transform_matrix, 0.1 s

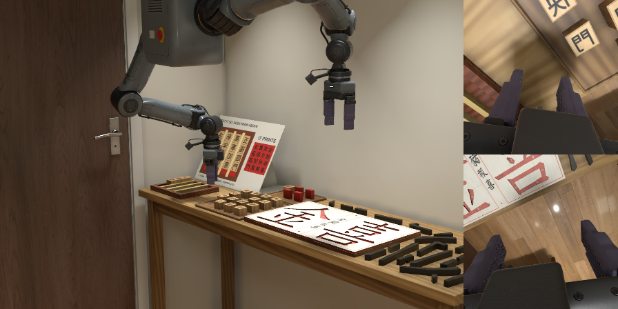R 325 -399 382, 0 0 -100, 0 -100 0, 94. L 214 307 82, 0 1 -100, -57 -82 0, 44. Base. Camera -797 -2146 692, 40 90 -19, 91 -41 -2
right matrix: 1.000 -0.001 -0.001 0.325 -0.001 -1.000 -0.001 -0.399 -0.001 0.001 -1.000 0.382; gripper: 0.094
left matrix: 0.820 -0.573 -0.004 0.214 -0.572 -0.820 0.006 0.307 -0.007 -0.003 -1.000 0.082; gripper: 0.044
base: 0.000 0.000 0.000

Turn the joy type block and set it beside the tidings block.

right matrix: 1.000 -0.001 0.000 0.325 -0.001 -1.000 0.000 -0.399 0.000 0.000 -1.000 0.382
left matrix: 0.682 -0.731 0.003 0.227 -0.731 -0.682 -0.001 0.255 0.003 -0.001 -1.000 0.082
